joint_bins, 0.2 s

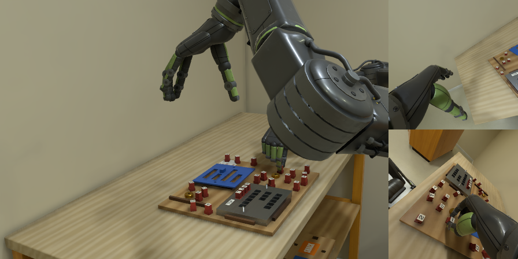R joints 73 70 -84 102 115 -60 -62, 415 -267 41, 0 0 -100, 12 99 0, 4, tips 15 33 124, 16 60 126, 6 43 74, -10 40 66, -21 39 59. L joints 115 57 -71 109 -93 100 -130, 442 253 369, 0 0 -100, -100 0 0, 96, tips 15 12 123, 21 -106 124, 4 -106 125, -13 -107 122, -28 -104 102. Torso joints 421. Base. Camera 147 936 515, 40 -87 -27, -91 -41 -5

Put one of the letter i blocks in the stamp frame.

128 128 128 128 128 128 128 0 128 129 127 128 126 127 128 128 128 128 128 128 128 128 128 128 128 128 128 128 128 128 255 128 128 128 128 128 128 128 128 128 128 128 128 128 128 128 128 128 128 128
